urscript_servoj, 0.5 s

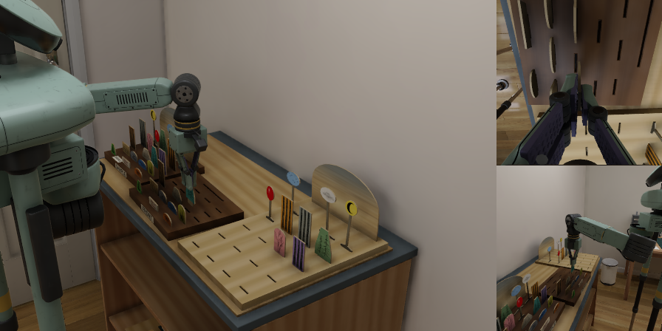R joints -79 102 75 120 72 96 58, 610 114 123, 0 0 -100, 98 -21 0, 3. Torso joints 618. Base. Camera -196 -957 784, 62 66 -42, 73 -68 1
servoj([-1.3738, 1.7761, 1.3176, 2.0949, 1.2647, 1.6765, 1.0181])
rq_move(249)
set_torso([0.618])
set_base([0.000, 0.000, 0.0000])

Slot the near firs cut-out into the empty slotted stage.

servoj([-1.4057, 1.7515, 1.3424, 2.1032, 1.2974, 1.6671, 1.0581])
rq_move(255)
set_base([0.000, 0.000, 0.0001])
